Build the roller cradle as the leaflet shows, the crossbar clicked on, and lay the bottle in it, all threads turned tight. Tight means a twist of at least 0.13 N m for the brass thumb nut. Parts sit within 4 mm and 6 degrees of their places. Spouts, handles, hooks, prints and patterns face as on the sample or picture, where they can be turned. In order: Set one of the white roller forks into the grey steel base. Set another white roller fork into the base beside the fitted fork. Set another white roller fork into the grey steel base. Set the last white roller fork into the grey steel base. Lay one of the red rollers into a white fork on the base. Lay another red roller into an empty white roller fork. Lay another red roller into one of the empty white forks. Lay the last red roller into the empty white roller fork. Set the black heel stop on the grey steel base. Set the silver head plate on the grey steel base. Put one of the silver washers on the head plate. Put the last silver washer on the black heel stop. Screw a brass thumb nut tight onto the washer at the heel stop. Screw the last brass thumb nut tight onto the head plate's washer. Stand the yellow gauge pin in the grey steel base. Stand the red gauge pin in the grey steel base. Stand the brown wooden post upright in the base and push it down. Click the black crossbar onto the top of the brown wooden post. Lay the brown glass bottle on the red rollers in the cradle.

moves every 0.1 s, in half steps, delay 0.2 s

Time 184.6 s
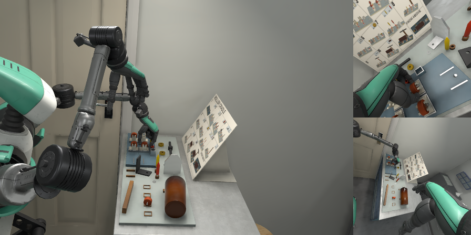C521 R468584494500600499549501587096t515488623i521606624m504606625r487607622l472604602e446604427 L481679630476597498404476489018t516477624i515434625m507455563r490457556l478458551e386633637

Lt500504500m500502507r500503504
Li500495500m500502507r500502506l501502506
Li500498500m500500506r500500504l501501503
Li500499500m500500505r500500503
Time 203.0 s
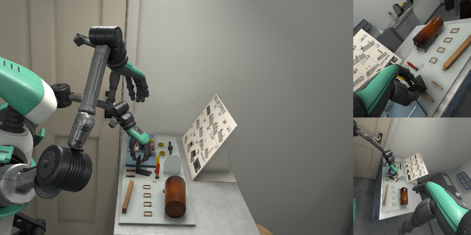C521 R468584494500600499549501587096t515488623i521606624m504606625r487607622l472604602e446604427 L478677587500600499404500528020t515471625i524436625m506436626r490460566l479461559e382634638

Lt500495500i500507500m500506500
Lt500495500i500506500m500506500
Lt500495500i500506500m500506500
Li500507499m500503499
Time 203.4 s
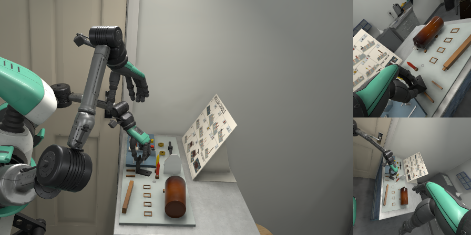C521 R468584494500600499549501587096t515488623i521606624m504606625r487607622l472604602e446604427 L478676587500600499404500528005t515464625i524443626m506444626r490460566l479461559e382634638

Lt501483493i498509496m499508495r500500498l500500499
Lt504467483i496515492m498515490r500500497l500500497
Lt507456473i495520489m498521487
Lt506458474m497520487r500500497l500500497
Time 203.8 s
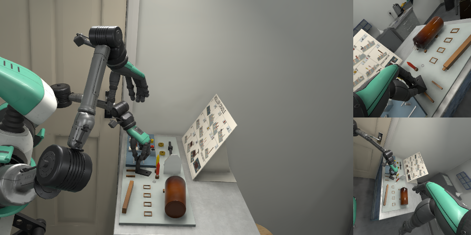C521 R468584494500600499549501587096t515488623i521606624m504606625r487607622l472604602e446604427 L478676587500600499404500528000t515461624i524446625m507446625r490460565l479461558e382634638

Li496521489m496521487r500500497
Li496522489l501499498
Lr500500497l501499498
hold
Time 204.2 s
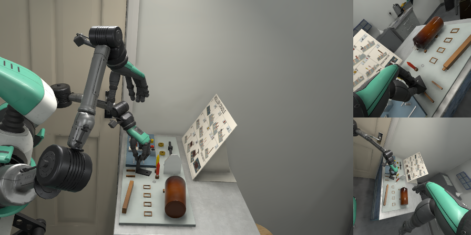C521 R468584494500600499549501587096t515488623i521606624m504606625r487607622l472604602e446604427 L478676587500600499404500528000t515460624i523446625m506446625r491460561l479460555e382634638

L500494500r500500497l500500498
L501482498
L499460502
L500436508500496500500r499499499l500499499
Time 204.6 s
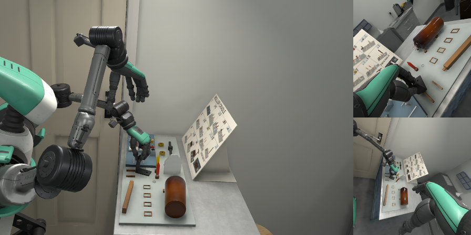C521 R468584494500600499549501587096t515488623i521606624m504606625r487607622l472604602e446604427 L478675587500600499404500528000t515460624i524446625m506446625r491460558l479460553e382633638

L499424520500486500500e499476498
L495430534500474500500e492474498
L494446546500466500500t507459475r500499499l500499499
L494464552500462500500
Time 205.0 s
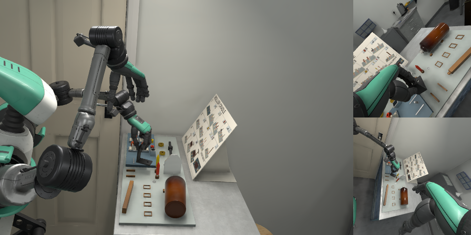C521 R468584494500600499549501587096t515488623i521606624m504606625r487607622l472604602e446604427 L477662591500600499402500518000t515460624i524446625m506446625r490459557l479459552e381629638

L494480552502462501500
L494488552502462501500r500498499
L494494552500462500500
L492498552500462500500
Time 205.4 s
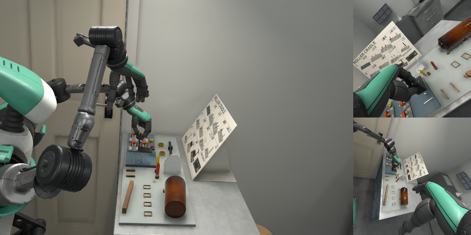C521 R468584494500600499549501587096t515488623i521606624m504606625r487607622l472604602e446604427 L476656602500600499400500491000t515460624i524446625m506446625r490458556l478458551e378628638

L492498552502462499500
L492498552502462499500
L494500552500462500500
L494500552500462500500
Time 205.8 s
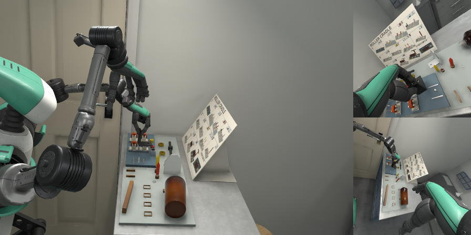C521 R468584494500600499549501587096t515488623i521606624m504606625r487607622l472604602e446604427 L475656613501600500407501464000t515460624i524446625m506446625r490457556l478458551e376629639

L493500554502462501500e499492498
L492498552502460501500
L494498552500460500500
L494500552500462500500
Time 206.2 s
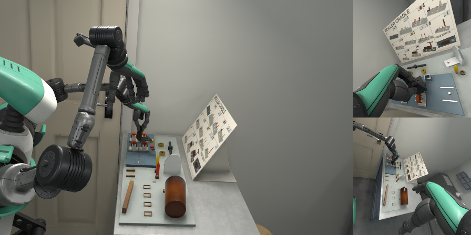C521 R468584495500600499549501587096t515488623i521606624m504606625r487607622l472604602e446604427 L474656624501600500421501439000t515460624i524446625m506446625r490457556l478458551e376628638

L494498552502462501500
L492498552502462501500
L492498552502462499500
L492500552502462499500
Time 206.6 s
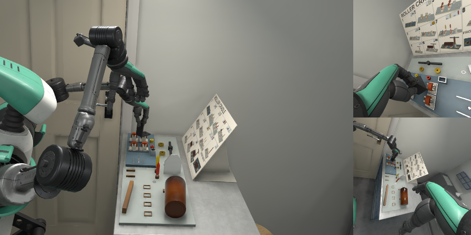C521 R468584494500600499549501587096t515488623i521606624m504606625r487607622l472604602e446604427 L473656635501600500441500420000t515460624i524446625m506446625r490457556l478458551e378628638

L494498552502462501500
L494498552500462500500
L494498552500462500500e519488493
L492500552502462501500
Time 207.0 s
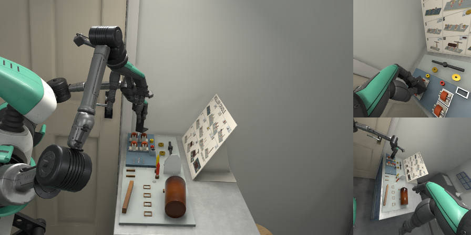C521 R468584494500600499549501587096t515488623i521606624m504606625r487607622l472604602e446604427 L472656646501600500465501406000t515460624i524446625m506446625r490457556l478458551e381627637

L492500552502462501500
L494508552502462499500
L496520546502466499500
L496536538500472500500
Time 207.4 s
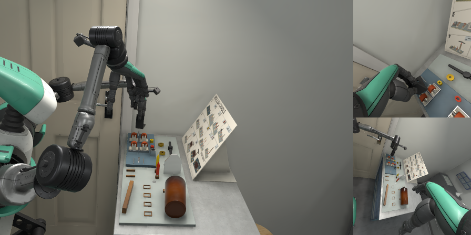C521 R468584494500600499549501587096t515488623i521606624m504606625r487607622l472604602e446604427 L471657658501600501492501400000t515460624i524446625m506446625r490457556l478458551e385626636

L495540526500480500500
L497534512
L499522504
L500510500
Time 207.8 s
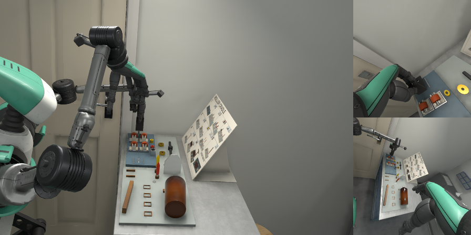C521 R468584495500600499549501587096t515488623i521606624m504606625r487607622l472604602e446604427 L470664663501600501507501400000t515460624i524446625m506446625r490457556l478458551e387628636

hold
hold
hold
hold
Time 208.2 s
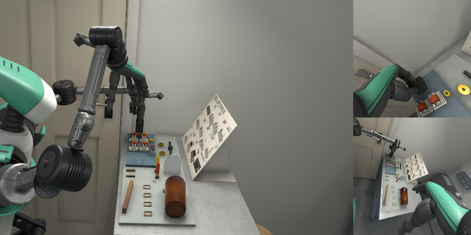C521 R468584494500600499549501587096t515488623i521606624m504606625r487607622l472604602e446604427 L471666664501600501507501400000t515460624i524446625m506446625r490457556l478458551e387629636

L499504498504498501500
L499508496506498500500
L501512496506498500500
L500516500
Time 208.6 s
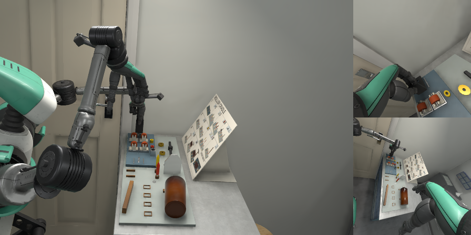C521 R468584494500600499549501587096t515488623i521606624m504606625r487607622l472604602e446604427 L470667663501600504508504400000t515460624i524446625m506446625r490457556l478458551e387629636

L500522500
L498526499
L498524499
L498520499
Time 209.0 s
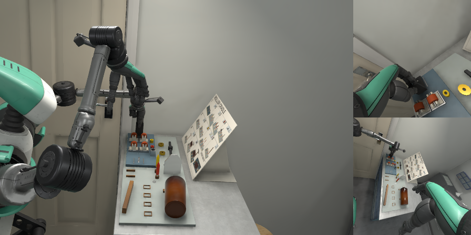C521 R468584494500600499549501587096t515488623i521606624m504606625r487607622l472604602e446604427 L471671663501600505509505400000t515460624i524446625m506446625r490457556l478458551e387631636

L500510500
hold
L500500500
hold
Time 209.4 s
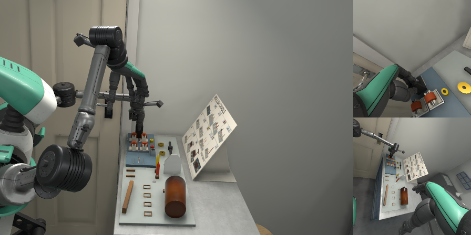C521 R468584494500600499549501587096t515488623i521606624m504606625r487607622l472604602e446604427 L470674663501600505509505400000t515460624i524446625m506446625r490457556l478458551e387632636

hold
Lt503477490i497512495m499511494
Lt499500500i500501500m500501500
Lt500501500i500499500m500499500
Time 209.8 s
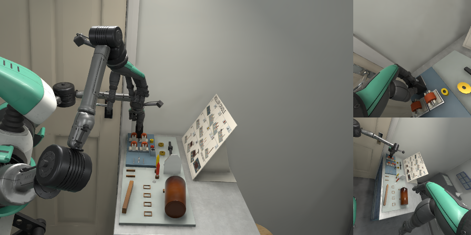C521 R468584494500600499549501587096t515488623i521606624m504606625r487607622l472604602e446604427 L470674663501600505509505400000t515460624i524446625m506446625r490457556l478458551e387632636

Lt500501500i500498500m500499500
Lt500501499m500498499
Lt500502500i500497500m500497500
Lt500508500i500492500m500491500r500502504l500501503
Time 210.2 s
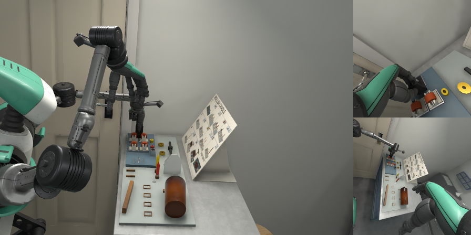C521 R468584494500600499549501587096t515488623i521606624m504606625r487607622l472604602e446604427 L470674663501600505509505400004t515463624i524444626m506444625r490457556l478458551e387632636

Lt500508500i500492500m500491500r500501503
Lt500506500m500494500r500502507l501502506
Lr500500504l500501503
Lr500500504l500500503
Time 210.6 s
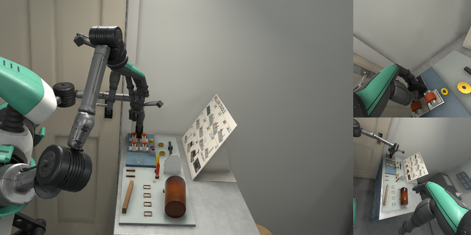C521 R468584494500600499549501587096t515488623i521606624m504606625r487607622l472604602e446604427 L470674663501600505509505400020t515471624i524436626m506435625r490458560l478459554e387632636

Lr500500502l500500502
Lr500500502
hold
Lr500501501l500500501
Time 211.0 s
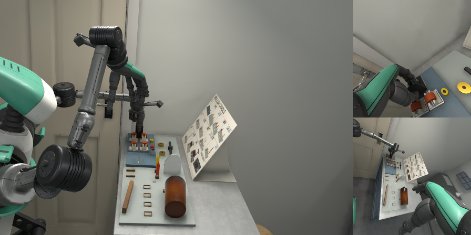C521 R468584494500600499549501587096t515488623i521606624m504606625r487607622l472604602e446604427 L470674663501600505509505400022t515472624i524435626m506435625r490459564l478460558e387632636

Lr500501501
hold
Lr500500501l501501501
L500492500e502490499
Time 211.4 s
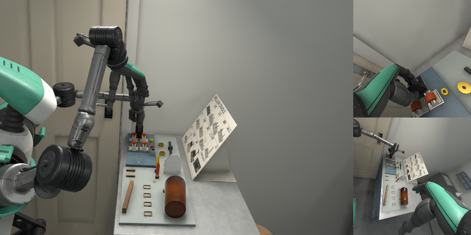C521 R468584494500600499549501587096t515488623i521606624m504606625r487607622l472604602e446604427 L470674663501600505509505400022t515472624i524435626m506435625r490460565l478460559e387632636

L500480500
L505460491
L512442478499498498500
L527440455500496494500
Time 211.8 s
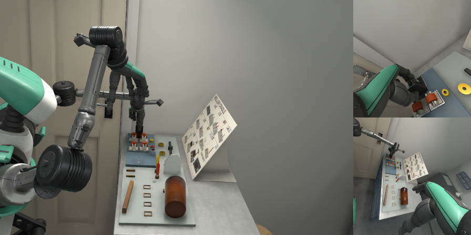C521 R468584495500600499549501587096t515488623i521606624m504606625r487607622l472604602e446604427 L471670663501600505509505400022t515472624i524435626m506435625r490460566l479461560e387630636

L542458429500494492500
L554476409501494490500e550482476
L558488402499494487500e555482472
L559492400499492487500e555484467
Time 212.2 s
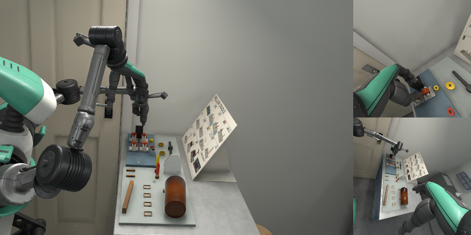C521 R468584494500600499549501587096t515488623i521606624m504606625r487607622l472604602e446604427 L479661649506600505512504401022t515472624i524435626m506435625r490460566l479461560e395626632

L559492400499492487500
L558492402499492489500
L559494400499494487500
L559494400499494487500e561482444
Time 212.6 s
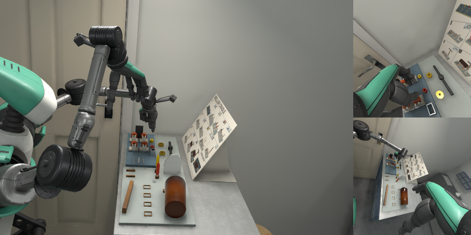C521 R468584494500600499549501587096t515488623i521606624m504606625r487607622l472604602e446604427 L491659628514599505518502402022t515472624i524435626m506435625r490460566l479461560e407623624

L558492402501492488500e559478435
L558490402501492488500e559484429
L559494400501494488500e558496425
L555500407501494488500e552500425
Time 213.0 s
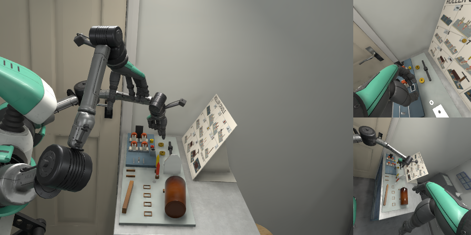C521 R468584494500600499549501587096t515488623i521606624m504606625r487607622l472604602e446604427 L503658607522597506524501403022t515472624i524435626m506435625r490460566l479461560e420620610

L547510420501494490500
L534520443500496492500
L516526471
L504522493
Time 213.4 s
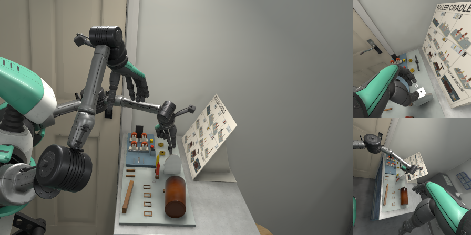C521 R469584494500600499549501587096t515488623i521606624m504606625r487607622l472604602e446604427 L513660590529596508528500404022t515472624i524435626m506435625r490460566l479461560e429622596

hold
hold
hold
hold
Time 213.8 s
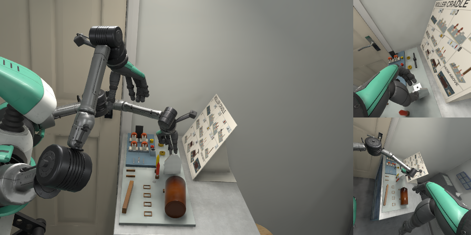C521 R468584495500600499549501587096t515488623i521606624m504606625r487607622l472604602e446604427 L513663589529595508528499404022t515472624i524435626m506435625r490460566l479461560e429623595

hold
hold
L498510501
L498522499498500499500
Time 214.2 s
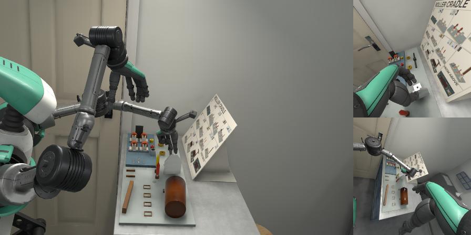C521 R468584494500600499549501587096t515488623i521606624m504606625r487607622l472604602e446604427 L513663589529595508528499404022t515472624i524435626m506435625r490460566l479461560e429623595

L498536499
L500540500
L500534500
L500522500
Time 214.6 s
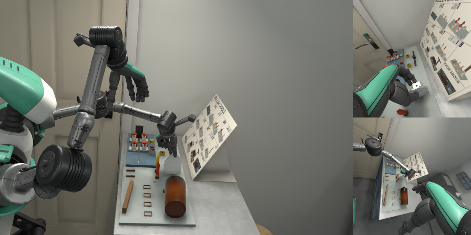C521 R468584494500600499549501587096t515488623i521606624m504606625r487607622l472604602e446604427 L513669589530595507528498404022t515472624i524435626m506435625r490460566l479461560e429626597

L498510499
L498504499
hold
hold
